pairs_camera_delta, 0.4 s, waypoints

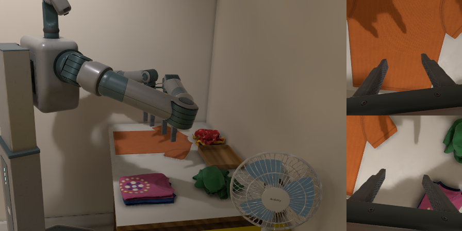R -23 95 1588, -5 95 31, 45 30 -84, 88. L -137 34 1859, -5 95 32, 46 31 -83, 80. Base. Camera 1539, 5 -95 -32

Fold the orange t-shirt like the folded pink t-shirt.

R: position x=+18 y=+18 z=+34 rotation rx=+0.0 ry=+3.9 rz=+1.4 grip=-12 | L: position x=-39 y=+38 z=-51 rotation rx=-0.8 ry=+4.6 rz=+1.9 grip=-10 | base forward=+0 left=+0 turn_left=+0.0
